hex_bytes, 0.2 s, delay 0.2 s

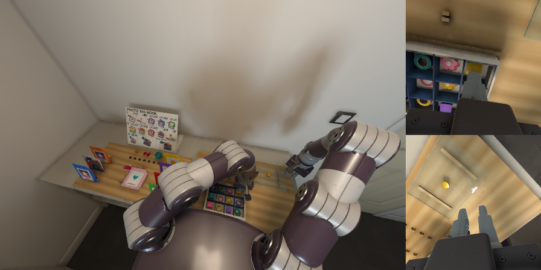R 463 687 331, 0 100 0, 61 0 -79, 20. L 214 803 298, 0 100 0, 97 0 -22, 0. Base. Camera 1712, 0 74 67, 100 0 0

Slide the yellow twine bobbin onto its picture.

800800800800800800CAC7FB8007FE800800800FFF800800800
